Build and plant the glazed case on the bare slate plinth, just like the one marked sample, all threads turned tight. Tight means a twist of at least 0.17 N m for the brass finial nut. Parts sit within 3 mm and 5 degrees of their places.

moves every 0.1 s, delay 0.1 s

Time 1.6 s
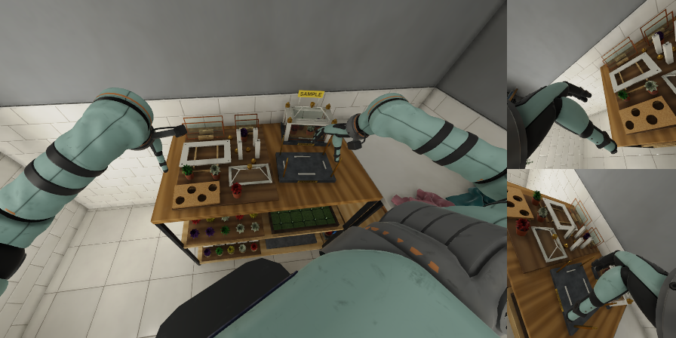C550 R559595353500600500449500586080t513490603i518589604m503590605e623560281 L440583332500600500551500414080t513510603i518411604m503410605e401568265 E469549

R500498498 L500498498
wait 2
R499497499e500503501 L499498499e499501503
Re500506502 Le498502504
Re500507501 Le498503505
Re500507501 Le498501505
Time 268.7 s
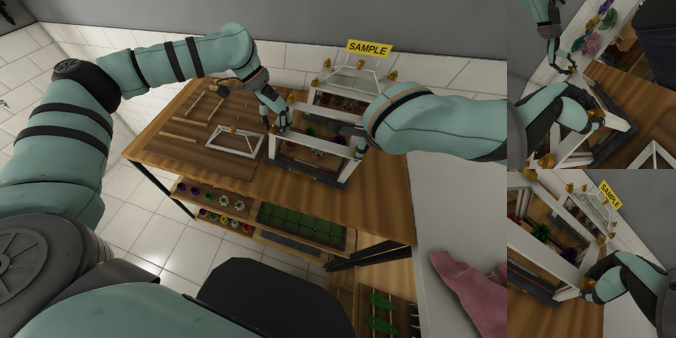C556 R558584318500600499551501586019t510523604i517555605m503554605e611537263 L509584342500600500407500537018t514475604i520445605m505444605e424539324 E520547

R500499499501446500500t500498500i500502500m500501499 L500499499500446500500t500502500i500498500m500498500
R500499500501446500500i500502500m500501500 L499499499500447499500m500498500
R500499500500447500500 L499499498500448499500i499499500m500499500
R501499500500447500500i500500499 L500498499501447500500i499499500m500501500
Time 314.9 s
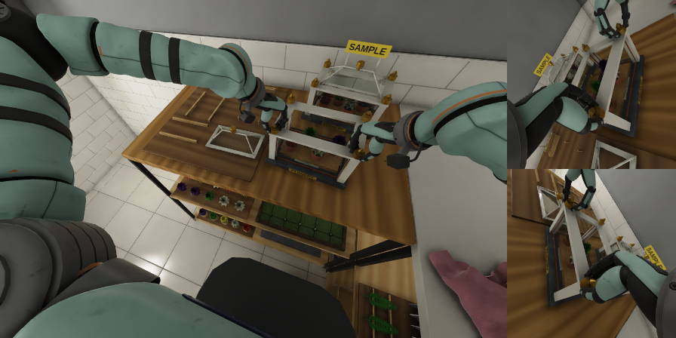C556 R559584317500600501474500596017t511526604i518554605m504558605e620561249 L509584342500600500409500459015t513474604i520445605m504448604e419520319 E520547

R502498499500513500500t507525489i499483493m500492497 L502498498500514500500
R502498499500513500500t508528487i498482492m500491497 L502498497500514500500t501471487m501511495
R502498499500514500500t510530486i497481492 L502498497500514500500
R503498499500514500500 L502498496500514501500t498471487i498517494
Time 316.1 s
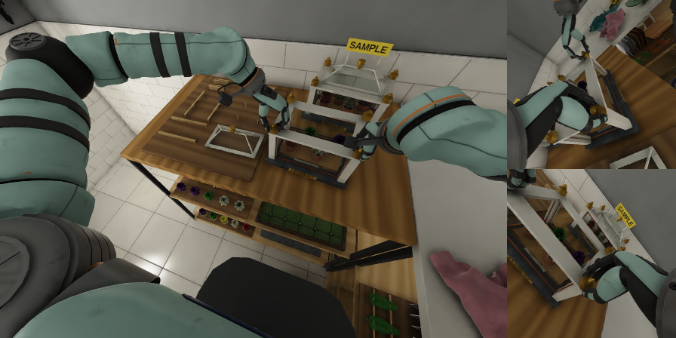C556 R559583316500600500535499594013t506527603i521553605m503554604e615550257 L509583342501600501402501520013t521473604i519443605m504452604e420529321 E520547

R500498498500514500500t518529486i495480491 L501498494500515501500
R501498498500514500500t517527487m501495498 L501499494499515501500t491473487m501505497
R500498498500514500500t513526488i492483492 L499499494499514501500t503480491i499522492m500506497
R499498499500514500500t511524489i489483492 L496499496500514500500t512485494i499515495m499509496
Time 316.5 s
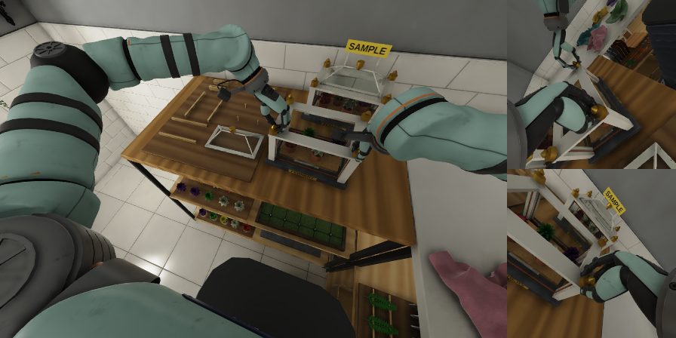C556 R559584317500600501553500584011t512528604i527549604m503554604e612545261 L510584342501600500408501540000t503460598i519446605m505453602e423533323 E520547

R499498499500514499500t511524489i490481491 L495499498501514500500t511492498m499509497
R501498498499514499500t512525487 L494500499501514501500t511494499i497511497m500508498
R500498497499514500500t503525490i501479492 L494500499500514501500t508497500i499510497m500506498
R498498498500510500500t501513496i502490497m500499499 L494500498500510501500t507501501i500508498m500503499e509500502
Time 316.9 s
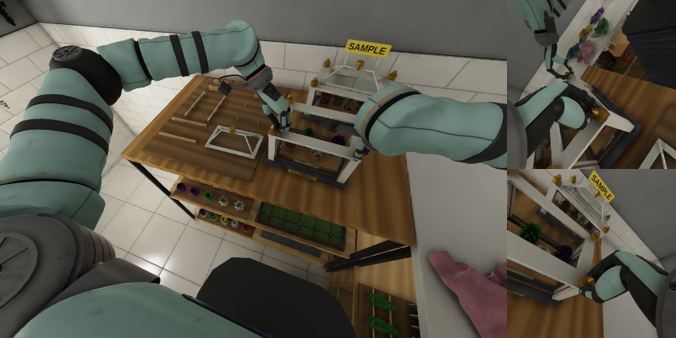C556 R559584317500600501569499572016t513526604i515556606m504554604e608539265 L510584342501600500419501558000t504455597i519447605m505453603e427535325 E520547

Rt498500500i502501500m500504501 Lt508511504i500501499m500496500
Rt499499500i501502501m500505502 Lt506521506i500494500m500489502
Rt500498500i500502500m500505501 Lt506524506i500493500m500488502
Rt500498500i500502500m500504501 Lt508528507i501494500
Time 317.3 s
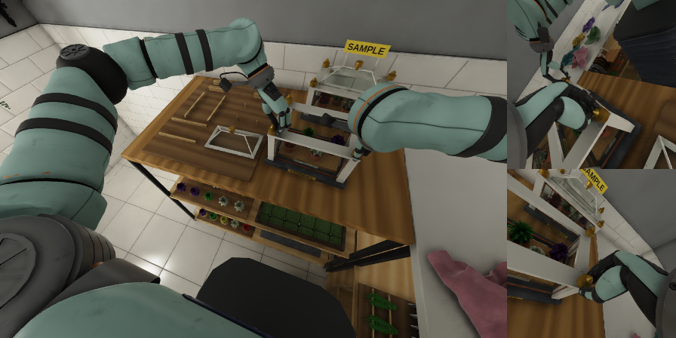C556 R559584317500600501575500566018t512525604i515558606m504554604e606536267 L510583342501600500424500565000t504457598i519446605m505450604e428534326 E520547

Rt500497499i500503499m500505500 Lt510528506
Rt500497499i500503499m500502500 Lt513524504i500499500
Rt500497500 Lt507508501
R500498498i501500500m500498500 Lt501496500
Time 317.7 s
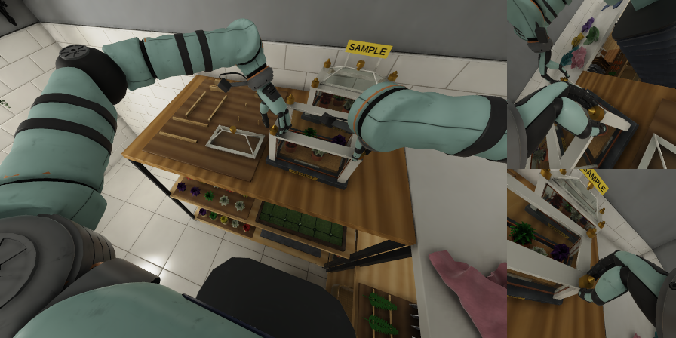C556 R559584317500600500575500566025t512523604i515561605m504559604e608536267 L509584342500600500424500565033t513486605i520440605m505441605e429535326 E520547

Rt500497501i501498501m500499501 Lt498492500
Ri502497501m500500501 Lt497493500
Ri501498500 Lt498496500
Rt501500500
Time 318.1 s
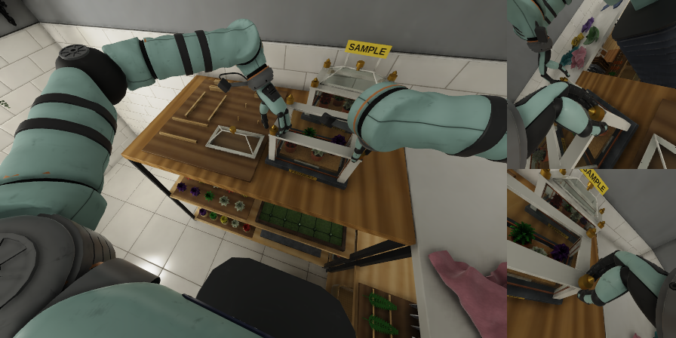C556 R559584317500600501575500566027t512519604i516561606m504558605e607536267 L509584342500600500424500565029t514483605i520440605m505441605e429535326 E520547

R500499500i500499499
R500499501 L501499498
R500499501500485500500e509523493 L502499498500485500500
R500499499499465500500 L501499498500464500500
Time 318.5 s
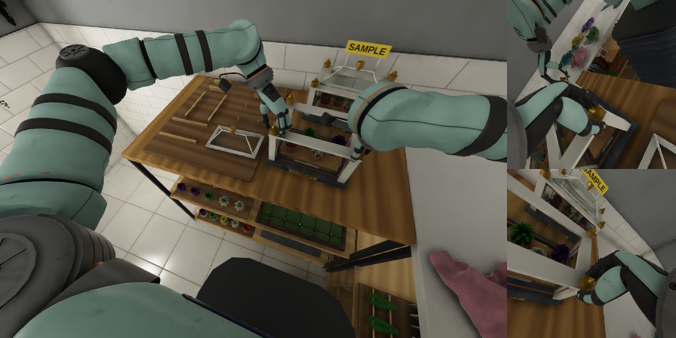C556 R559584318500600500575500566027t513519604i517560605m504559605e607536267 L510584342500600500424500565027t513481605i520441605m505441605e429535326 E520547

R501499497500454500500 L499499498500453500500
R501499497501451500500i501500500 L498499498500450500500m500499500
R501499499501452500500e515538471 L499499498500451500500
R501499499500454500500 L499499499500453499500
